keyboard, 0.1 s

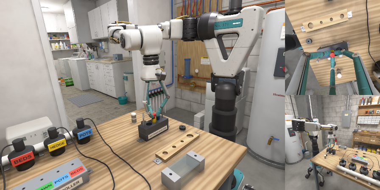R 27 276 597, 0 100 0, -100 0 8, 13, tips 0 -13 199, 11 6 199, -11 7 199. Base. Camera 365, -2 30 95, 100 7 0

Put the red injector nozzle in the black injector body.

> x13
